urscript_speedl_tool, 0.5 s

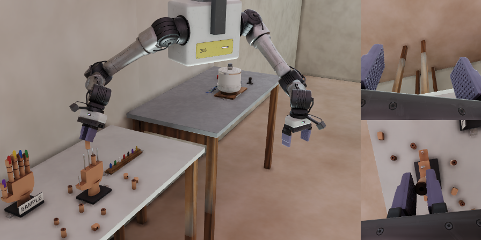R -356 675 1463, -26 85 -47, -87 0 49, 17. L 462 706 1516, 0 100 0, -85 0 -53, 94. Camera 1719, 0 38 93, 100 0 0

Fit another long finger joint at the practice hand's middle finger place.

speedl(in_tool([-0.007, 0.000, 0.012, 0.00, 0.00, 0.00]), a=5) # right
rq_move(255) # right
speedl(in_tool([0.000, 0.000, 0.000, 0.00, 0.00, 0.00]), a=5) # left
rq_move(0) # left
